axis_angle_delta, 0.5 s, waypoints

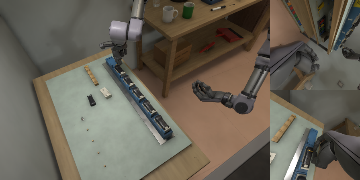R 143 -462 94, 20 19 -96, -74 -61 -28, 0, tips 16 38 108, 21 53 110, 5 44 65, -12 41 57, -27 39 52. L 101 -61 41, -45 -80 40, -11 50 86, 10, tips 15 -34 124, 22 -59 125, 5 -59 125, -12 -60 122, -31 -61 110. Base. Camera 716 -111 707, -56 -27 -78, -37 93 -5

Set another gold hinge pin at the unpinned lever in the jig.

right position: -0.1 5.9 -2.7; rotation: 0.88 -0.47 -0.05 8.4; thumb: 0.1 0.7 -0.4; index: 0.0 -0.6 -0.3; middle: 0.0 0.1 -0.2; ring: 0.0 0.2 -0.1; little: 0.0 0.1 -0.2
left position: 0.0 0.0 0.0; rotation: -0.57 -0.80 0.19 0.5; gripper: 1.0; thumb: 0.0 0.0 0.0; index: 0.0 0.1 0.0; middle: 0.0 0.1 -0.1; ring: 0.0 0.0 0.0; little: 0.0 -0.1 0.0
base: 0.0 0.0 0.0
